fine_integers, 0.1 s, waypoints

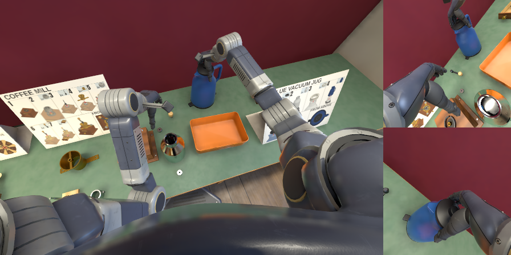R 674 -181 222, 2 1 -100, 97 24 2, 96, tips 15 -10 124, 21 104 125, 4 104 125, -12 104 122, -28 103 103. L 435 69 268, -1 0 -100, -96 27 0, 96, tips 15 12 123, 21 -106 124, 4 -106 125, -13 -107 122, -28 -104 102. Base. Head -10 62. Camera 98 -12 751, 46 -8 -88, -17 -99 0
67367,-18069,22213,19256,24681,267,9600,1485,-1024,12363,2108,10359,12453,396,10419,12531,-1249,10434,12167,-2815,10289,10306,43514,6891,26800,18981,-24968,-29,9600,1506,1199,12309,2110,-10567,12423,402,-10620,12530,-1254,-10689,12155,-2814,-10437,10222,0,0,0,-1729,10820

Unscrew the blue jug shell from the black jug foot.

67292,-18102,22204,19259,24680,262,6466,1492,560,12442,2112,9283,12511,399,8792,12533,-1246,8794,12172,-2768,9444,10748,43596,6831,26739,19089,-24880,-12,9600,1504,1199,12309,2110,-10567,12423,402,-10620,12530,-1255,-10689,12155,-2815,-10437,10222,-21,-12,-1,-1844,10659
